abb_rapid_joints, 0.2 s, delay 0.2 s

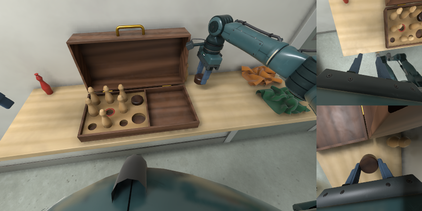R joints 79 35 -73 60 82 -92 -68, 593 -268 925, -1 10 -100, 100 2 -1, 49. L joints 68 72 -44 116 92 -106 21, 402 339 1061, 16 -7 -98, -35 -94 1, 40. Torso joints 389. Base. Head -8 48. Camera 107 -11 1315, 66 -9 -74, -14 -99 0
T_ROB_R: MoveAbsJ [78.6,34.6,-73.3,59.9,82.1,-92.2,-67.6], vmax, fine, tool0;
T_ROB_R: g_MoveTo 49.1;
T_ROB_L: MoveAbsJ [68.0,72.4,-44.1,116.2,91.7,-105.7,20.6], vmax, fine, tool0;
T_ROB_L: g_MoveTo 39.6;
Set_torso [388.5];
Set_base [0.0,0.0,0.0];
Set_head [-8.0,47.9];

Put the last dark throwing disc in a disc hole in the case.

T_ROB_R: MoveAbsJ [77.6,39.3,-74.6,78.8,84.0,-92.5,-53.3], vmax, fine, tool0;
T_ROB_R: g_MoveTo 44.3;
T_ROB_L: MoveAbsJ [68.1,72.3,-44.1,116.1,91.8,-105.8,20.6], vmax, fine, tool0;
Set_base [-0.1,0.1,0.0];
Set_head [-8.1,47.9];
